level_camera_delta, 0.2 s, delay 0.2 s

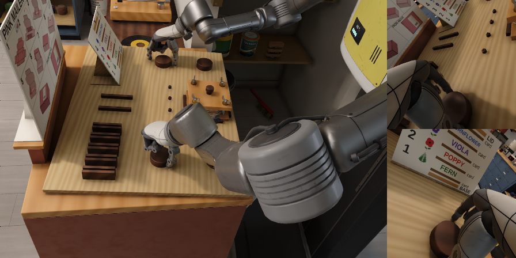R -38 706 1094, -1 100 1, -96 -1 28, 52, tips 11 4 134, 16 98 136, 6 47 80, -11 44 71. L -11 703 625, 0 100 0, 73 0 -68, 36, tips 12 -13 134, 19 -82 135, 7 -49 67, -11 -46 60. Base. Camera 735, 8 69 72, 99 -11 0

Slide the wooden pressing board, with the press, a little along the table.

R504498495499499499488t502510500i500491500m500500500r500500500 L500502499500499500485t501475496i501525494m500500500r500500500 B500500500
